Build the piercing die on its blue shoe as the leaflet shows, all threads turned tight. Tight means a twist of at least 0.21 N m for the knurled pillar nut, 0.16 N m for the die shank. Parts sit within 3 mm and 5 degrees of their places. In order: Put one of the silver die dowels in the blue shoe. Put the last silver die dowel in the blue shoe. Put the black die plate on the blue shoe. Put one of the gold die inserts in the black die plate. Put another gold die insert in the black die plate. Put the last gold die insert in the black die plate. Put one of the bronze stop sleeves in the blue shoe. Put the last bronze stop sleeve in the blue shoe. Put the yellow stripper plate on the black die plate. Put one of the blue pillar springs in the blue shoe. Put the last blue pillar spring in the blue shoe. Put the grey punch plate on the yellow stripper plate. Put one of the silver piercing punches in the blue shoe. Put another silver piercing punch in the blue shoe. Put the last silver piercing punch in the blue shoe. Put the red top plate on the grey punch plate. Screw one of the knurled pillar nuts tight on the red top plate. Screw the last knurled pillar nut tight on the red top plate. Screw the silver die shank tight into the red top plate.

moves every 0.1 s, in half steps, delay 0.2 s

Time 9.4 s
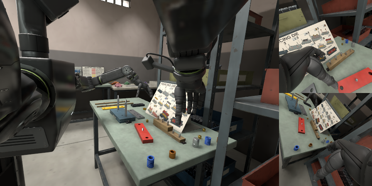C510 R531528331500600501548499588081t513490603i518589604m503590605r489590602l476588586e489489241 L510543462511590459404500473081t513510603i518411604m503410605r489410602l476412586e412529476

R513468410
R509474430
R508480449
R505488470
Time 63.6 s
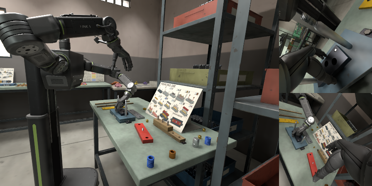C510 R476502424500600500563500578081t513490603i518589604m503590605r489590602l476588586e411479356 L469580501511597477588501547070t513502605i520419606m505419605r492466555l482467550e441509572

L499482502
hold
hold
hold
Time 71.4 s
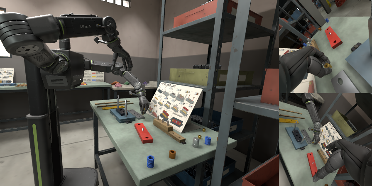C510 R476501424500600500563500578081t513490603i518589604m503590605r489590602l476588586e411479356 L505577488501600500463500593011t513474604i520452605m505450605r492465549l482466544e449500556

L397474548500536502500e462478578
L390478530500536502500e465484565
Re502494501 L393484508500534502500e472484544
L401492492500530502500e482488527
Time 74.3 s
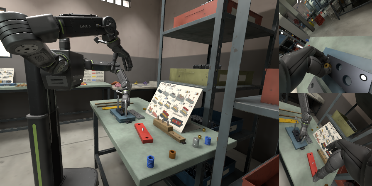C510 R476501423500600500563500578081t513490603i518589604m503590605r489590602l476588586e410479356 L474579495503600497499503600011t513474604i520452605m505450605r492464548l482465544e440498575

hold
hold
hold
hold
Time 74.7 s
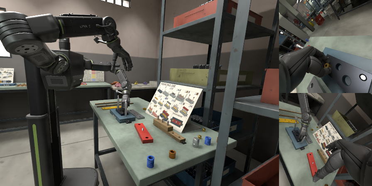C510 R476502423500600500563500578081t513490603i518589604m503590605r489590602l476588586e410479356 L474578495503600497499503600011t513474604i520451605m505449605r492464548l482465544e440498575

hold
Lt500495499i499503499m500503499
Lt500499500i500501500m500501500
Lt500501500i500499500m500499500
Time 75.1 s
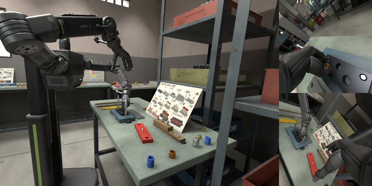C510 R476501423500600500563500578081t513490603i518589604m503590605r489590602l476588586e410479356 L474578496503600497499503600011t513474604i520451605m505449605r492464548l482465544e440498575

Lt500501500i500499500m500498500
Lt500502500i500498500m500498500
Lt500503500i500497500m500497500
L496500501t500508500i500491500m500493500r500500502l500500501
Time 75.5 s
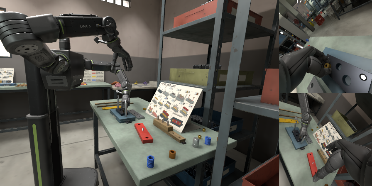C510 R476501424500600500563500578081t513490603i518589604m503590605r489590602l476588586e410479356 L474578496503600497499503600014t513476604i521450606m505448606r492464548l482465544e440498575

Lr500500503l500502502
Lr500500503l500501502
Lt500504500r500500503l501501504
hold
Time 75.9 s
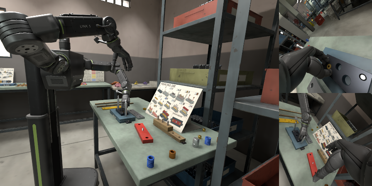C510 R476501424500600500563500578081t513490603i518589604m503590605r489590602l476588586e410479356 L474578496503600497499503600027t513481604i521442606m505441606r492465550l482466545e440498575

Ll501501503
Lt500502500r500500502l500501502
hold
L499492502l500500501
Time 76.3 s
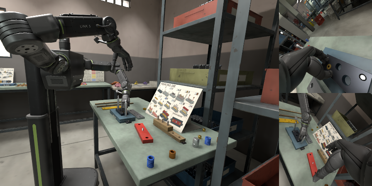C510 R476501424500600500563500578081t513490603i518589604m503590605r489590602l476588586e410479356 L474578496503600497499503600031t513484604i521441606m505440606r492465554l482468549e440498575

L497474505r500501501
L496452516t500499500
L490434544t500497500
L483426572r500501501e449464560
L479426596
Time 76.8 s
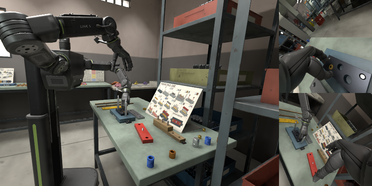C510 R476502423500600500563500578081t513490603i518589604m503590605r489590602l476588586e410479356 L473572498503600497499503600031t513484604i521441606m505440606r492466555l482467550e438495578

L475428607500500502500
L474430612502500501500t500499500
L475430614e409480566
L475430614e409482558
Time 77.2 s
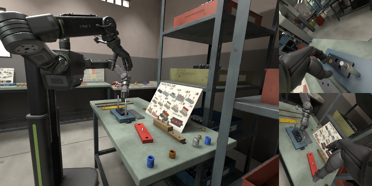C510 R476501424500600500563500578081t513490603i518589604m503590605r489590602l476588586e410479356 L470560515503600497499503600029t513482604i521441606m505440606r492466556l482467550e425490592

L474430612502500501500
L476428611
L478432609
L480438600
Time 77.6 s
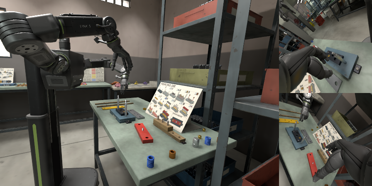C510 R476501424500600500563500578081t513490603i518589604m503590605r489590602l476588586e410479356 L466548534504600498499502600028t513481604i521441606m505440606r492466556l482467550e409488601

L482448585502500501500
L485458565
L489470548
L492482527
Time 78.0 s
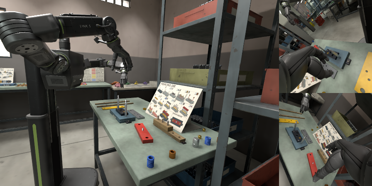C510 R476501424500600500563500578081t513490603i518589604m503590605r489590602l476588586e410479356 L463538550503600499499501600028t513481604i521441606m505440606r492466556l482467550e398488605

hold
hold
hold
hold
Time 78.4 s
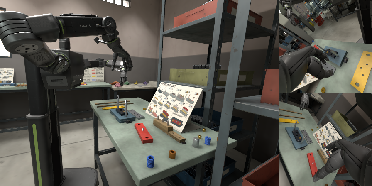C510 R476501424500600500563500578081t513490603i518589604m503590605r489590602l476588586e410479356 L463536553503600499499501600028t513481604i521441606m505440606r492466556l482467550e396489606

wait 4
B500499501
B499496506
B498491513
B497484522
B496478531
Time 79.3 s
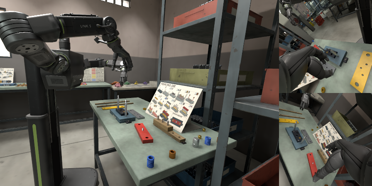C510 R476501424500600500562500579081t513490603i518589604m503590605r489590602l476588586e412479355 L462536553503600499497501600028t513481604i521441606m505440606r492466556l482467550e393489605

B495472540
B495467547
B494462554
B494458560
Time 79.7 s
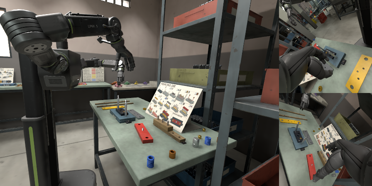C510 R480501425500600500553500585081t513490603i518589604m503590605r489590602l476588586e426479350 L453536552503600500487501599028t513481604i521441606m505440606r492466556l482467550e378489596

B493454566
B493450571
B493447576
L501498496 B493445579
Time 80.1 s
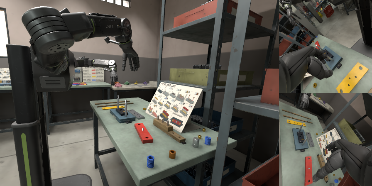C510 R488501429500600500537500593081t513490603i518589604m503590605r489590602l476588586e449479344 L437536549503600500469501595028t513481604i521441606m505440606r492466556l482467550e355489576

B492444581
B492443582
B492442583
B493442582
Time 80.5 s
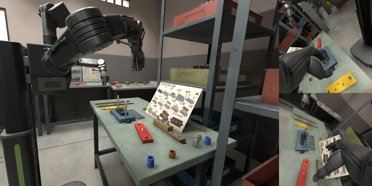C510 R496501436500600500514500599081t513490603i518589604m503590605r489590602l476588586e479479344 L419536540503600501447501585028t513481604i521441606m505440606r492466556l482467550e332489547

B493443581
B493445578
B492447575
B493450571
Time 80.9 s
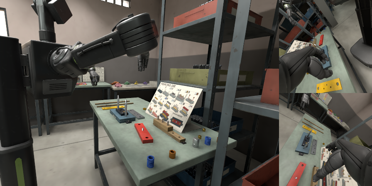C510 R503501444500600500489500599081t513490603i518589604m503590605r489590602l476588586e509479351 L403536526502600502428501570028t513481604i521441606m505440606r492466556l482467550e317489512

B493454567
B494458561
B494462554
B495467547
